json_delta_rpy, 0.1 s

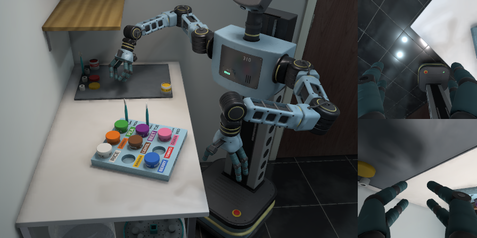R 361 -502 918, 57 11 -82, -18 98 0, 33, tips 19 -25 131, 19 24 132, -19 25 131, -19 -25 132. L 532 237 949, 0 0 -100, 0 -100 0, 112, tips 19 66 131, 19 -66 131, -19 -66 131, -19 66 131. Base. Camera 1218 635 1676, -61 -53 -58, -67 74 2

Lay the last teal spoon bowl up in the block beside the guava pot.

{"right": {"position": {"x": -5.8, "y": -22.0, "z": 0.0}, "rotation": {"roll": 0.1, "pitch": -0.1, "yaw": -2.0}}, "left": {"position": {"x": -0.2, "y": -0.3, "z": 0.2}}}
